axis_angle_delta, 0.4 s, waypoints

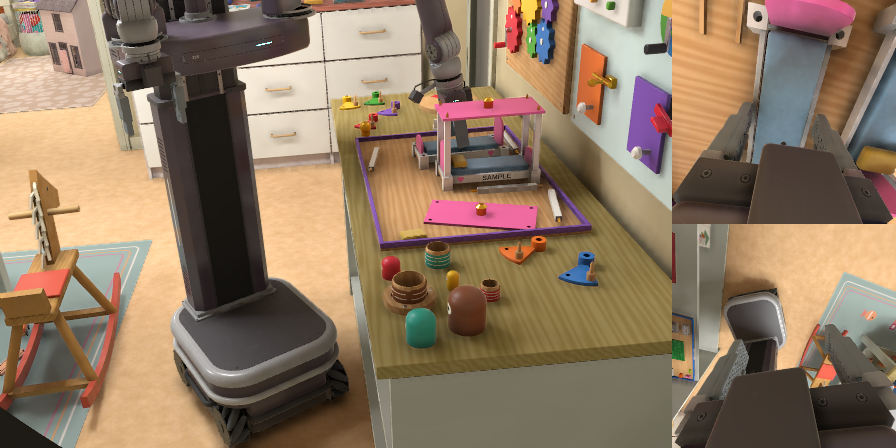R 323 -257 253, 0 0 -100, 0 -100 0, 94. L 378 454 62, 8 16 -98, 90 -44 0, 73. Base. Camera 1629 -624 667, -77 44 -45, 53 85 -7

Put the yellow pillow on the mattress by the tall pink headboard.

right position: 0.0 0.0 0.0; rotation: 0.59 -0.81 0.01 0.1
left position: -1.6 -3.9 3.4; rotation: -0.50 0.84 -0.21 0.1; gripper: 6.2
base: 0.0 0.0 0.0
